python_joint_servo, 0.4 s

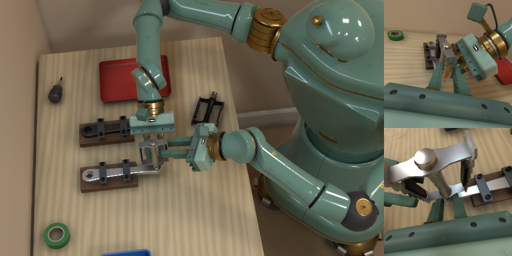R joints 131 74 -102 116 111 -56 14, 618 -265 848, 52 47 -72, 67 -74 0, 19. L joints 105 1 -74 90 65 -50 43, 600 -233 910, 38 -85 -38, -91 -41 0, 22. Torso joints 84. Camera 1229 378 2216, -44 -38 -81, -62 78 -2
right.servo_j([2.291, 1.283, -1.785, 2.023, 1.940, -0.972, 0.248])
right.gripper.move(0.019)
left.servo_j([1.832, 0.021, -1.295, 1.574, 1.131, -0.865, 0.759])
left.gripper.move(0.022)
torso.move(0.084)

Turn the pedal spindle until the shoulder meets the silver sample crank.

right.servo_j([2.366, 1.183, -1.860, 2.241, 1.418, -1.246, 1.359])
right.gripper.move(0.011)
left.servo_j([1.839, 0.040, -1.259, 1.365, 1.752, -0.772, 0.004])
left.gripper.move(0.020)
